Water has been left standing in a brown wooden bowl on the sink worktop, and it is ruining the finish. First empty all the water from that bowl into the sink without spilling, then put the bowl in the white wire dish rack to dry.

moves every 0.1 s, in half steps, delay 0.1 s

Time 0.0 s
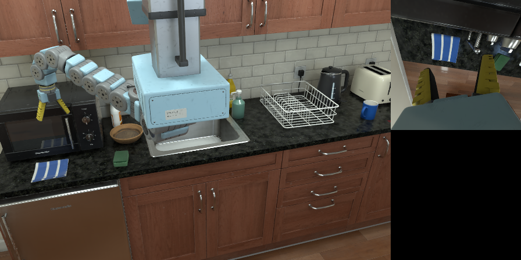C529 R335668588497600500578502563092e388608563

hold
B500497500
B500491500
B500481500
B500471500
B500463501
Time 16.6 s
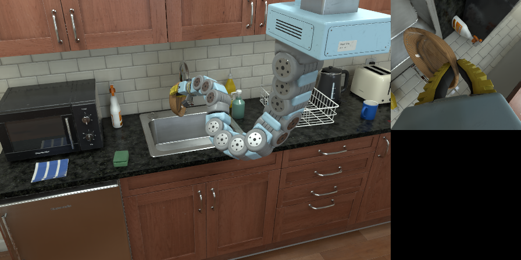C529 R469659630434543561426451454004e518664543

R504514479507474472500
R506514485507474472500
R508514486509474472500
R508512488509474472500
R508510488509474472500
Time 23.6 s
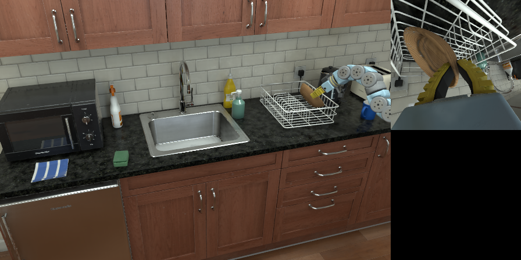C529 R659690683446573542443505418005e717672613

R497552496504502489500
R498540498
R500530498
hold
R502506498
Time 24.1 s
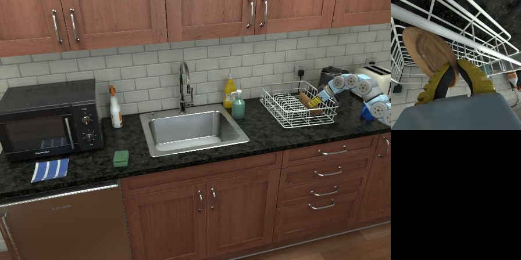C529 R658702683451575545443511419004e718677610

hold
hold
R498502500498498498524
hold
hold
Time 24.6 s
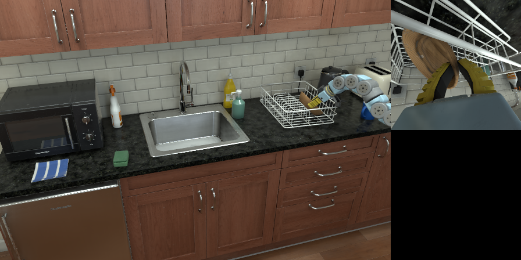C529 R658702683451575544443511418028e718678611

hold
R504498497
R510484490
R519468482500500500506
R532450472502500502500
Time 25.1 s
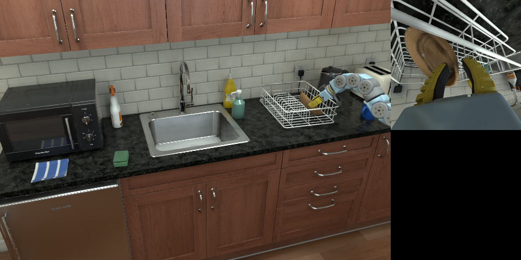C529 R661698680451575544444511418031e719677609

R541436465505500505530
R542432460508500511500
R537436465510500512515
R528456475508500509500
R514472487505500503500
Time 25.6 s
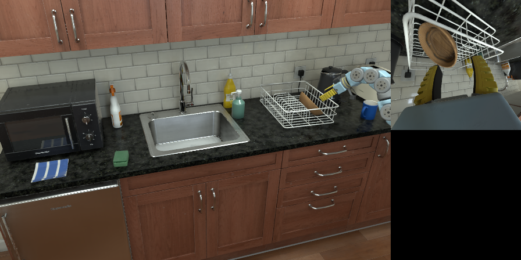C529 R671682671445567549442512419066e725676601

R505486495
hold
hold
hold
R502500500
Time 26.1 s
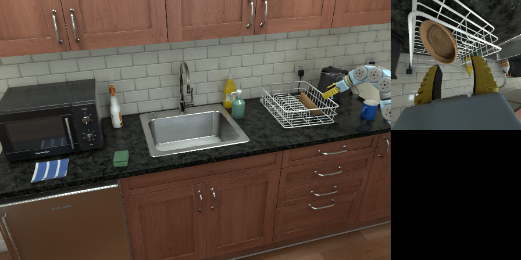C529 R672680670445567550442512419066e726676600

R504500499
hold
hold
hold
hold
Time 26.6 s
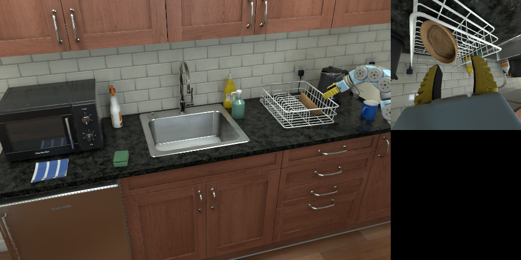C529 R672680670445567550442512419066e726676600

hold
hold
hold
hold
hold
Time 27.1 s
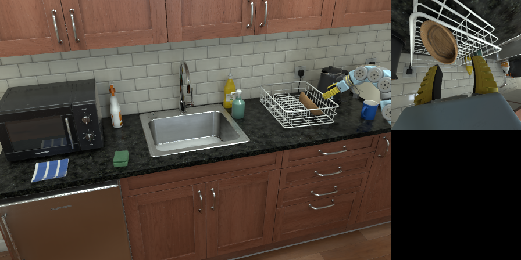C529 R672680670445567550442512419066e726676600

hold
hold
hold
hold
hold
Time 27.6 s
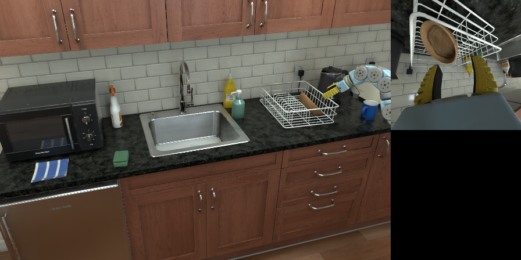C529 R672680670445567550442512419066e726676600

hold
hold
hold
hold
hold
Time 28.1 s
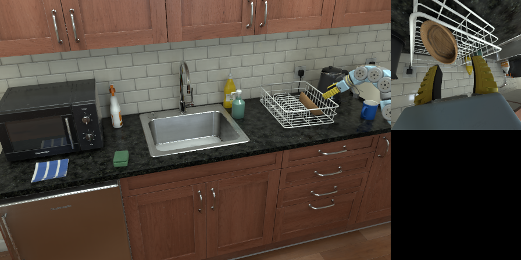C529 R672680670445567550442512419066e726676600

done
